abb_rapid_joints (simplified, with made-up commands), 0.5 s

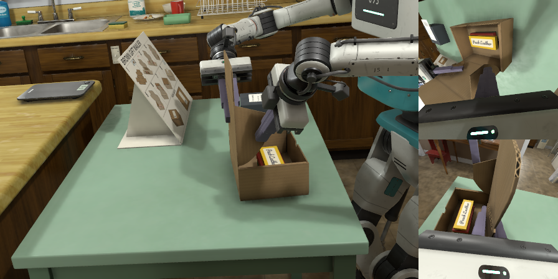R joints 73 30 -76 86 -74 46 -39, 543 62 152, 13 81 -57, 99 -16 0, 11. L joints 87 65 -88 93 122 -62 16, 518 220 157, 17 -65 -74, 13 76 -63, 0. Torso joints 338. Base. Camera 802 1156 557, -16 -91 -38, -97 21 -8
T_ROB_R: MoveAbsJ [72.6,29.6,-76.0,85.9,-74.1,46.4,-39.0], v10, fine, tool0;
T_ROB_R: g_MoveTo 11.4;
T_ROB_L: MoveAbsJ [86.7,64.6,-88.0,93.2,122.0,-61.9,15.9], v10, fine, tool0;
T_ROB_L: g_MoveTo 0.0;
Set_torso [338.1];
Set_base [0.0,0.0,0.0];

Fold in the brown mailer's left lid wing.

T_ROB_R: MoveAbsJ [73.0,29.7,-76.5,86.3,-75.0,45.9,-37.7], v10, fine, tool0;
T_ROB_R: g_MoveTo 6.0;
T_ROB_L: MoveAbsJ [86.4,65.3,-88.0,95.7,121.4,-60.9,17.3], v30, fine, tool0;
T_ROB_L: g_MoveTo 0.1;
